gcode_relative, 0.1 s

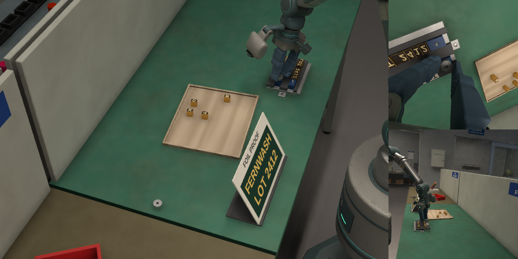R 350 -366 51, 19 14 -97, 81 54 24, 27. Base. Camera 547 1064 1225, 3 -71 -70, -100 -2 -3

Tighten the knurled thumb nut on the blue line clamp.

G91 G1 X-0.2 Y0.6 Z-0.4 A0.0 B0.0 C1.6 S0.0
